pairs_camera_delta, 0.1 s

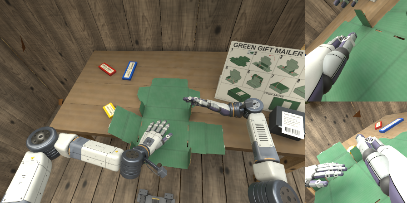R 191 74 694, -77 63 6, -56 -73 39, 29, tips 55 104 74, 27 143 97, 5 153 102, -18 144 97, -40 123 85. L 27 196 725, 21 39 90, -42 86 -28, 30, tips 56 -104 74, 26 -144 97, 4 -153 102, -18 -145 98, -40 -123 85. Base. Camera 1533, -10 -60 -80

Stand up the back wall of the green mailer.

R: position x=+0 y=-1 z=+4 rotation rx=-0.3 ry=+0.0 rz=-0.1 grip=+1 thumb thumb_x=+0 thumb_y=+0 thumb_z=+0 index index_x=+0 index_y=+0 index_z=+0 middle middle_x=+0 middle_y=+0 middle_z=+0 ring ring_x=+0 ring_y=+0 ring_z=+1 little little_x=+1 little_y=+0 little_z=+1 | L: position x=+0 y=-1 z=+4 rotation rx=-0.3 ry=+0.0 rz=+0.0 grip=+1 thumb thumb_x=+0 thumb_y=+0 thumb_z=+0 index index_x=+0 index_y=+1 index_z=+0 middle middle_x=+0 middle_y=+1 middle_z=+1 ring ring_x=+0 ring_y=+0 ring_z=+1 little little_x=+0 little_y=+0 little_z=+1 | base forward=+31 left=-1 turn_left=+2.3
